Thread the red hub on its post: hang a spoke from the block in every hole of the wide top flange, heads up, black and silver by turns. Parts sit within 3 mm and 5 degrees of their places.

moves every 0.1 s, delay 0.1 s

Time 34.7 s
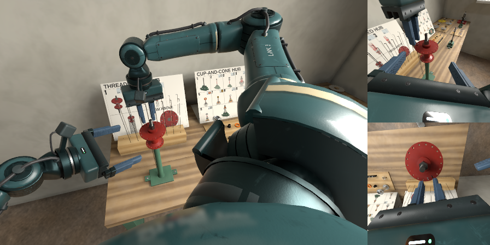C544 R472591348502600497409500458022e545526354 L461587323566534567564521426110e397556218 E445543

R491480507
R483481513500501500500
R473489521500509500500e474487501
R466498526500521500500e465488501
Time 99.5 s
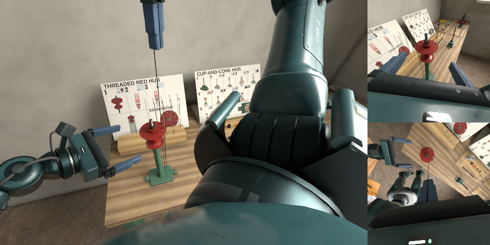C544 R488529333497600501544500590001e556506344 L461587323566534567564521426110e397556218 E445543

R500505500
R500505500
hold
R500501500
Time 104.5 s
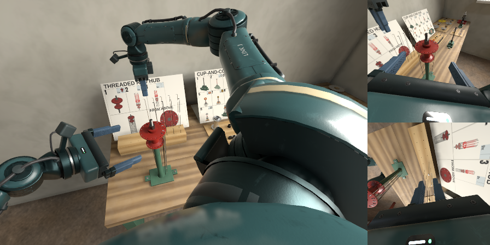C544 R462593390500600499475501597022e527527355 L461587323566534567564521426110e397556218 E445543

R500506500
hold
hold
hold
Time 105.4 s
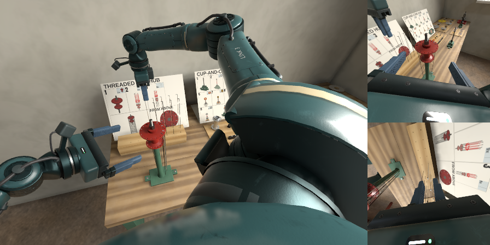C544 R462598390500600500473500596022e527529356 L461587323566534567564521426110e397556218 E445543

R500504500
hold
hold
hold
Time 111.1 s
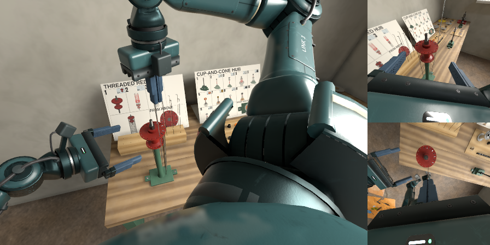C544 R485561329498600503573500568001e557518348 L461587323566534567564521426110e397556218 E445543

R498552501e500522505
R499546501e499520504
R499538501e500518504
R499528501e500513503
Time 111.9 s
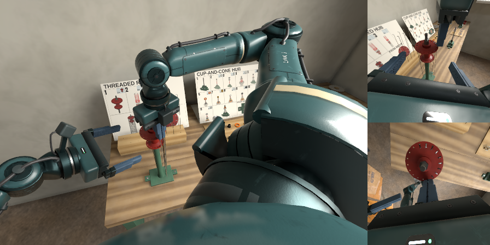C544 R484591330498600503573500568001e556531351 L461587323566534567564521426110e397556218 E445543

hold
R500500500
hold
hold
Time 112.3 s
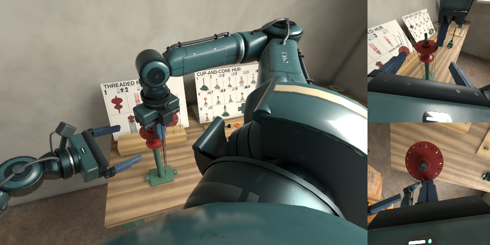C544 R484591330498600503573500568001e556531351 L461587323566534567564521426110e397556218 E445543

hold
R500500500500500500521
hold
hold
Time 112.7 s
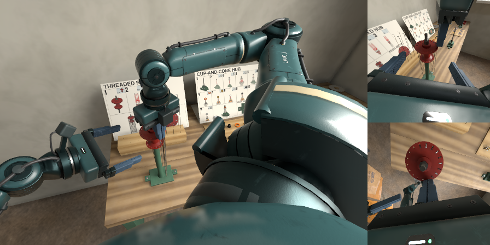C544 R484591330498600503573500568005e556531351 L461587323566534567564521426110e397556218 E445543

hold
hold
hold
R500495500
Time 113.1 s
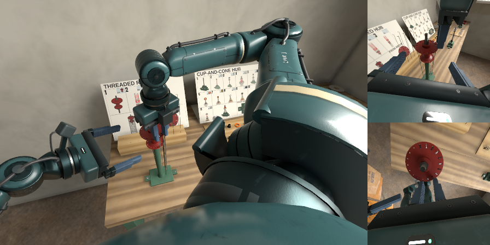C544 R484591330498600503573500568022e556531351 L461587323566534567564521426110e397556218 E445543

R500487500
R500477502
R499468504500499500500
R497469515500495500500
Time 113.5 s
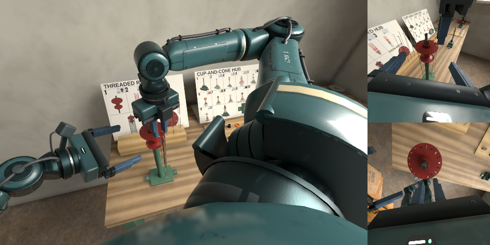C544 R484586330497600503573500568022e557530351 L461587323566534567564521426110e397556218 E445543

R494481531499488499500
R491494546499479499500
R488502557500472499500
R487506563500469499500
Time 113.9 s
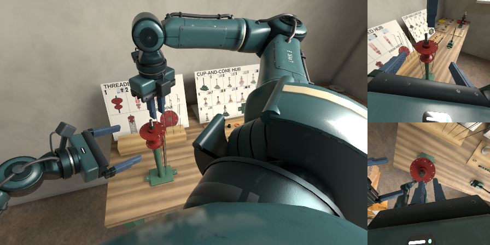C544 R481577342497600501560500580022e557529351 L461587323566534567564521426110e397556218 E445543

R487510564500468498500e482494505
R487514562500467498500e478491505
R487517560501467499500
R490523549501469499500
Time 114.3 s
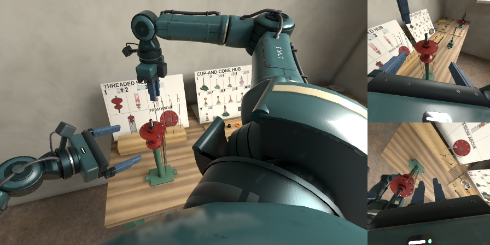C544 R476581369499600499517501598022e550527353 L461587323566534567564521426110e397556218 E445543

R493530532501472499500
R496530517501479500500
R498524506501488500500
R500514501501495500500
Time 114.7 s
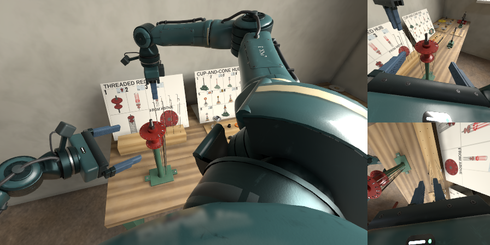C544 R473592384500600499478501597022e541528355 L461587323566534567564521426110e397556218 E445543

R500506500
hold
hold
hold
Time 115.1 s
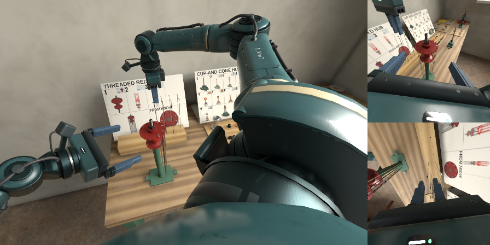C544 R473596384500600500473500596022e541529355 L461587323566534567564521426110e397556218 E445543

hold
R500504500
R499508500
R499509500
R499507500
hold
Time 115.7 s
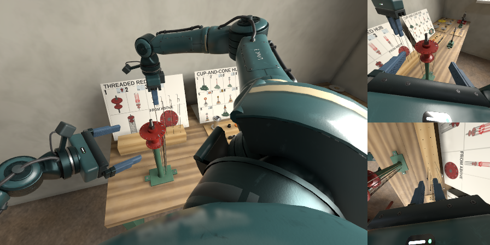C544 R472598384500600500474500596022e540530355 L461587323566534567564521426110e397556218 E445543

hold
hold
R500500500500500500478
hold
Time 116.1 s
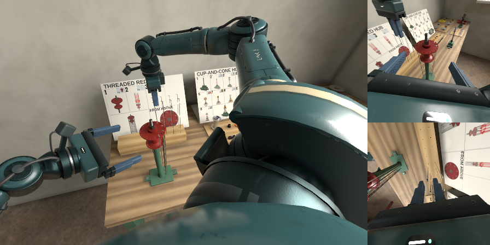C544 R472599384500600500474500596022e540530355 L461587323566534567564521426110e397556218 E445543

hold
hold
hold
hold
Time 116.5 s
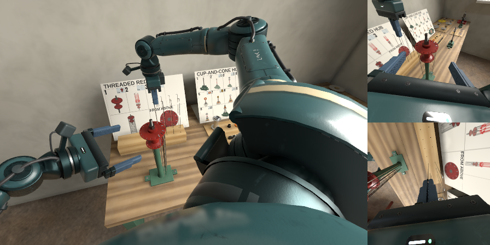C544 R472599384500600500474500596001e540530355 L461587323566534567564521426110e397556218 E445543

R500495500
R500487500
R500473500e503490498
R500458500e502484497
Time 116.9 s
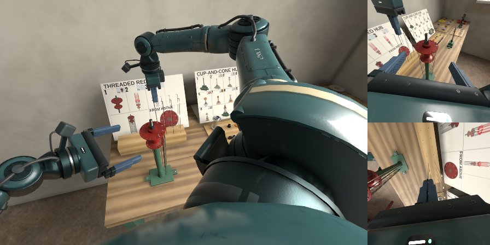C544 R472596384500600500474500596001e540530355 L461587323566534567564521426110e397556218 E445543

R501445496500503500500
R503439490500508500500
R507439482500515500500
R510441475500523500500
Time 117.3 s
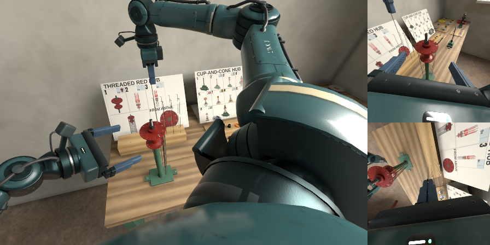C544 R473572381500600500482500598001e542523354 L461587323566534567564521426110e397556218 E445543

R512443470500529501500e512484493
R512443467500532501500e509482493
R512442466500533501500e506482493
R512443466500533500500e503480492
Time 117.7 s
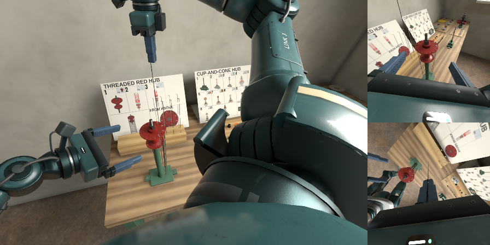C544 R478547369498600501524499597001e547517351 L461587323566534567564521426110e397556218 E445543

R512448463499533500500e503478490
R513454456499533501500e509472485
R512468448500533501500e512473483
R510485440500533500500e511481486
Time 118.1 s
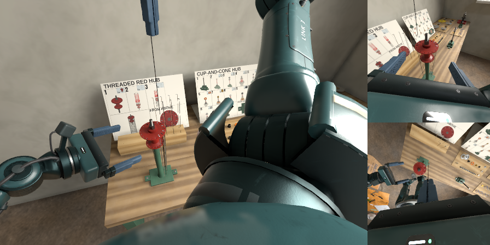C544 R483526352498600502566500575001e550507346 L461587323566534567564521426110e397556218 E445543

R502498442500531500500e504485490
R492503452500525500500e494486494
R488507467499517500500e489491499
R490511482499509500500e492498502
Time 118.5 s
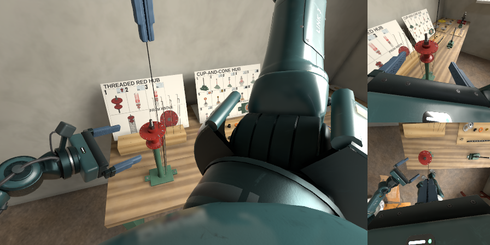C544 R483524330499600504590499543001e552500342 L461587323566534567564521426110e397556218 E445543

R495511492
hold
hold
hold
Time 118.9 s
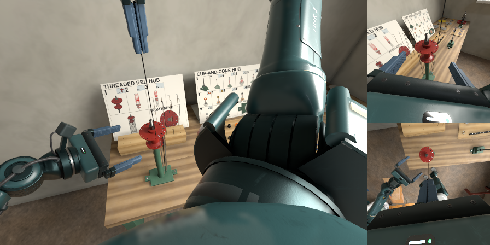C544 R482527326499600504593500538001e549500342 L461587323566534567564521426110e397556218 E445543

hold
R500501500500501500500
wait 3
R499501500
R498503500
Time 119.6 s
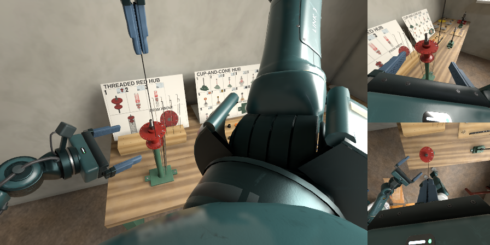C544 R481528326499600503593500537001e550500342 L461587323566534567564521426110e397556218 E445543

R499505500
R499505500
R500505500
R500505500
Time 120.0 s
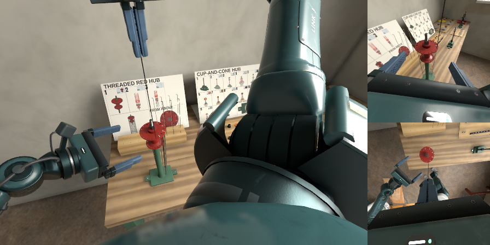C544 R481529326499600503593500537001e549500343 L461587323566534567564521426110e397556218 E445543

hold
R500501500
hold
hold
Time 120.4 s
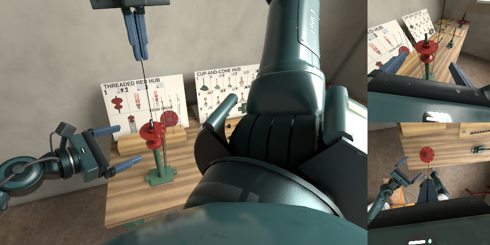C544 R481531326499600503593500537001e550501343 L461587323566534567564521426110e397556218 E445543

R500508501
R500519501
R500533501
R499544502
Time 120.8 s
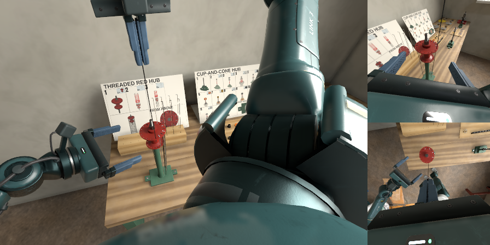C544 R481536326499600504593500537001e550505345 L461587323566534567564521426110e397556218 E445543

R499550502500499500500e506520508
R500552502e506518506
R500553501e506521508
R500553501e501526510
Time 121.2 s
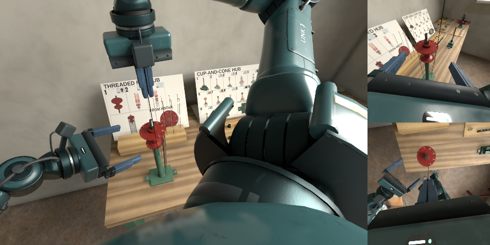C544 R481555327499600503593499538001e552511347 L461587323566534567564521426110e397556218 E445543

R500553502
R499551502500499501500
R499546501e500522506
R500538501
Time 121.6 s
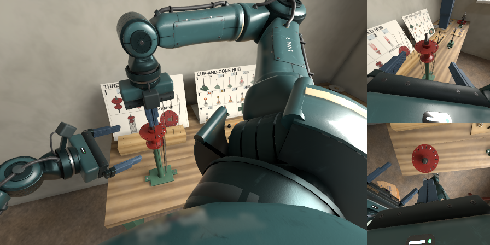C544 R481581327499600503592500539001e552523351 L461587323566534567564521426110e397556218 E445543

R500528501
R500517500e498510502
R500509500
hold
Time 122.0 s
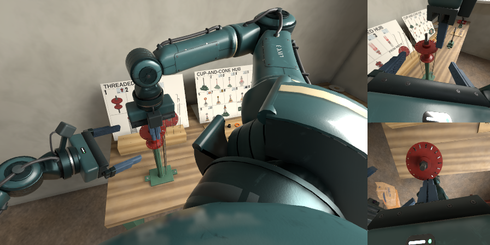C544 R481591328499600503592500539001e551527352 L461587323566534567564521426110e397556218 E445543

hold
hold
hold
R500500500500500500521
hold
